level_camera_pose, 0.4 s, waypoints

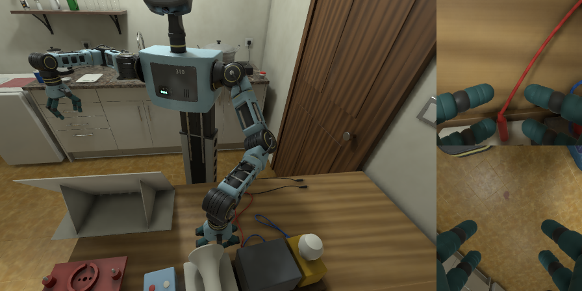R -686 437 809, -1 100 0, -49 0 -87, 64, tips 19 -40 131, 19 40 131, -19 40 131, -19 -39 131. L 5 644 314, -1 100 4, 99 1 11, 24, tips 19 20 109, 19 -20 109, -19 -20 109, -19 20 109. Base. Camera 697, 1 61 79, 100 -2 0
R328609452499600500451500413064t500500500i500500500m500500500r500500500 L501661329499600504599501511024t500500500i500500500m500500500r500500500 B500500500

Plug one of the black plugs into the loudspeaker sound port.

R329609452499600500451500413064m500501500 L519651343499600500592501540024
